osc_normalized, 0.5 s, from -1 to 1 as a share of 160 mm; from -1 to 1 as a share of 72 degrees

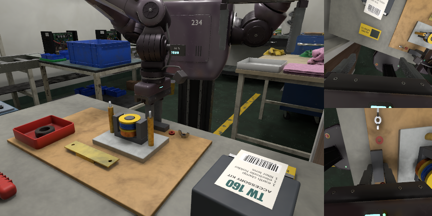R 394 -26 27, 0 0 -100, 97 -23 0, 26. L 451 211 251, 0 0 -100, 0 -100 0, 110. Base. Camera 916 186 288, -88 -32 -36, -34 94 -1

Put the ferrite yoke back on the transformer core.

[0.142, -0.027, 0.315, 0.000, 0.000, 0.000, 1.00, 0.000, 0.000, 0.000, 0.000, 0.000, 0.000, -1.00, 0.000, 0.000, 0.000]
